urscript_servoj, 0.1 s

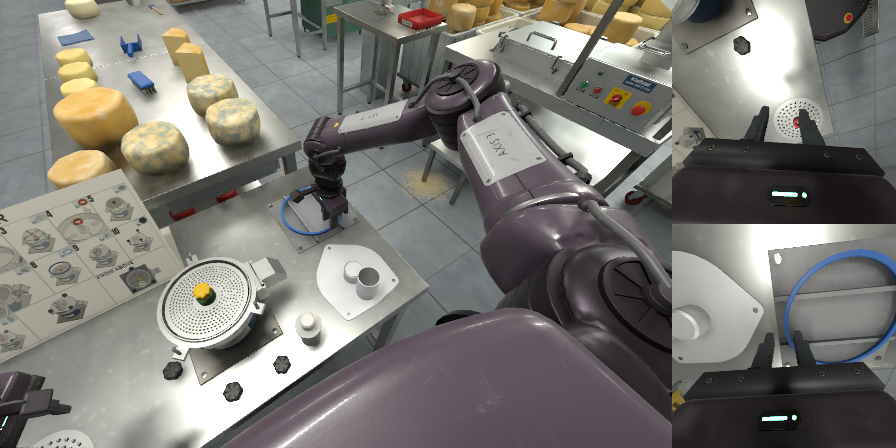R joints 91 37 -127 69 -56 13 -144, 555 -311 64, 0 0 -100, 100 0 0, 28. L joints 119 69 -132 125 -72 0 -154, 364 297 183, 0 0 -100, -90 43 0, 42. Torso joints 785. Base. Camera 113 -43 709, 51 -34 -79, -55 -84 0
servoj([1.5863, 0.6398, -2.2095, 1.2053, -0.9751, 0.2195, -2.5148]) # right
rq_move(190) # right
servoj([2.0827, 1.2087, -2.3090, 2.1851, -1.2640, -0.0045, -2.6801]) # left
rq_move(157) # left
set_torso([0.785])
set_base([0.000, 0.000, 0.0000])

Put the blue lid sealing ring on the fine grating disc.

servoj([1.5939, 0.6579, -2.2096, 1.2298, -0.9753, 0.2086, -2.5119]) # right
servoj([2.0902, 1.2186, -2.3073, 2.2064, -1.2716, -0.0102, -2.6681]) # left
set_base([0.002, 0.001, 0.0018])
